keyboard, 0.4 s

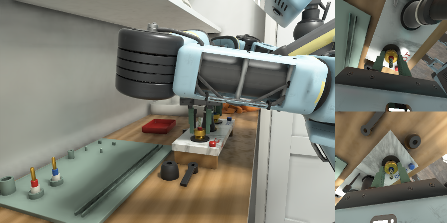R 167 193 830, 1 100 1, 80 -1 61, 34. L 86 193 643, -1 100 0, 99 1 -14, 35. Base. Camera 287, -1 21 98, 100 3 0

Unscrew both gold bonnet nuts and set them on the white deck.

R> q38 x8 L> q38 x8
